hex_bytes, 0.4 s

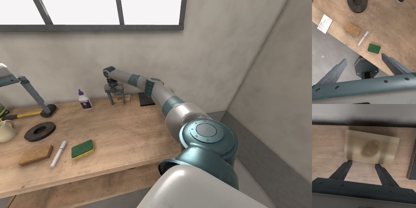R -310 523 685, 0 100 -1, 100 0 10, 84. L -444 253 233, 0 100 0, 54 0 84, 128. Camera 543, 0 61 79, 100 0 0

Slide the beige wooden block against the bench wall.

9518227FD7FF7F8718580800800800800800800000
